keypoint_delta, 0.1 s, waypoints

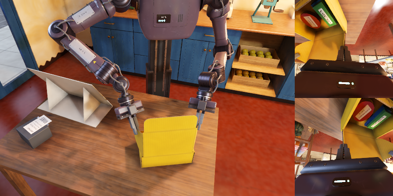R -41 653 575, 32 76 -56, 85 3 53, 2. L 221 653 602, -21 77 -61, 93 -3 -36, 2. Base. Camera 844, 0 63 77, 100 -1 0

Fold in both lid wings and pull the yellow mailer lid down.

R526506518472495487468495475 L472505513529495492535494481 B500500500
